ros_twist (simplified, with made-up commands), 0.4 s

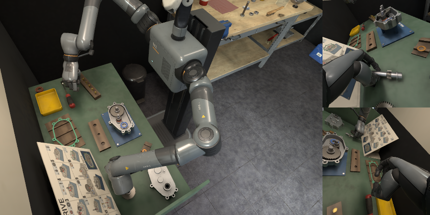R 535 -135 1014, 1 0 -100, 58 81 0, 7, tips 17 30 108, 25 63 109, 6 44 75, -13 40 66. L 519 308 849, -14 1 -99, -20 98 4, 0, tips 13 -36 123, 24 -58 125, 6 -44 65, -13 -41 58. Base. Camera 578 600 1807, -37 -44 -82, -85 52 10

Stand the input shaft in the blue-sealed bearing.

right_twist: {linear: {x: 0.000, y: 0.000, z: 0.000}, angular: {x: 0.00, y: 0.00, z: 0.00}}
right_gripper: {position: 0.007}
right_thumb: {thumb_x: 0.000, thumb_y: 0.000, thumb_z: 0.000}
right_index: {index_x: 0.000, index_y: 0.000, index_z: 0.000}
right_middle: {middle_x: 0.000, middle_y: 0.000, middle_z: 0.000}
right_ring: {ring_x: 0.000, ring_y: 0.000, ring_z: 0.000}
left_twist: {linear: {x: -0.005, y: -0.027, z: 0.007}, angular: {x: 0.00, y: -0.13, z: 0.70}}
left_gripper: {position: 0.000}
left_thumb: {thumb_x: 0.000, thumb_y: 0.000, thumb_z: 0.000}
left_index: {index_x: 0.000, index_y: 0.000, index_z: 0.000}
left_middle: {middle_x: 0.000, middle_y: -0.001, middle_z: -0.002}
left_ring: {ring_x: 0.000, ring_y: -0.002, ring_z: -0.002}
cmd_vel: {linear: {x: 0.000, y: 0.000}, angular: {z: 0.000}}
